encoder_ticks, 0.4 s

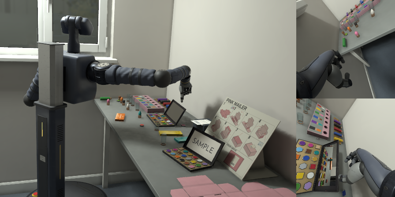R joints 103 79 -103 90 100 -53 -17, 555 -454 162, 3 -4 -100, 91 42 1, 31, tips 15 14 125, 15 76 126, 7 43 74, -10 40 66, -21 39 59. L joints -8 33 24 139 51 -95 -5, 383 322 80, 5 2 -100, -94 34 -3, 22, tips 16 -21 106, 17 -72 108, 6 -43 74, -9 -40 66, -21 -39 59. Torso joints 599. Base. Camera -1244 -1429 659, 80 55 -24, 58 -81 6
3223,2942,878,3074,3186,1444,1858,31,15,14,125,15,76,126,7,43,74,-10,40,66,-21,39,59,1959,2426,2323,3628,2626,973,1990,22,16,-21,106,17,-72,108,6,-43,74,-9,-40,66,-21,-39,59,599,0,0,2048

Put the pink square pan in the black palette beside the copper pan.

3106,2800,920,2681,3518,1319,1531,19,15,20,125,15,73,126,6,43,74,-10,40,67,-21,39,60,1961,2428,2325,3630,2630,968,1993,22,16,-21,106,17,-72,108,6,-43,74,-10,-40,65,-22,-40,59,597,0,0,2048
